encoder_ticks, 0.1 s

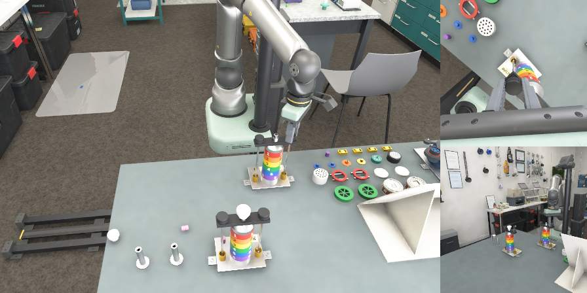R joints -73 15 40 101 -11 67 154, -91 445 198, 0 0 -100, 62 79 0, 26. Torso joints 438. Camera 188 1133 789, -7 -74 -66, -100 10 0
1221,2222,2506,3202,1926,2809,3802,26,438

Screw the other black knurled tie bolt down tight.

1220,2221,2504,3202,1926,2810,3813,0,438
